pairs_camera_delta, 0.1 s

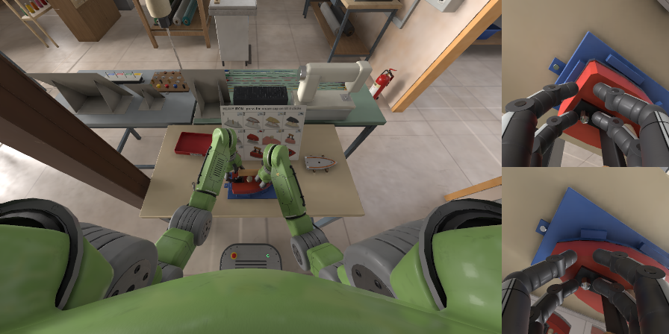R 72 66 803, -6 41 91, -83 48 -27, 16, tips 18 -16 146, 18 16 147, -18 16 147, -18 -16 147. L -82 43 817, 6 58 82, 83 -48 28, 15, tips 18 15 146, 18 -15 147, -18 -16 147, -18 16 147. Base. Head 0 60. Camera 820, 0 -50 -87

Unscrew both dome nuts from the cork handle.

R: position x=+0 y=+0 z=+0 grip=-9 thumb thumb_x=+0 thumb_y=+4 thumb_z=+0 index index_x=+0 index_y=-6 index_z=+0 middle middle_x=+0 middle_y=-6 middle_z=+0 ring ring_x=+0 ring_y=+5 ring_z=+0 | L: position x=+0 y=+0 z=+0 grip=-10 thumb thumb_x=+0 thumb_y=-5 thumb_z=+0 index index_x=+0 index_y=+5 index_z=+0 middle middle_x=+0 middle_y=+5 middle_z=+0 ring ring_x=+0 ring_y=-6 ring_z=+0 | base forward=+0 left=+0 turn_left=+0.0 | head pan=+0.0 tilt=-0.1
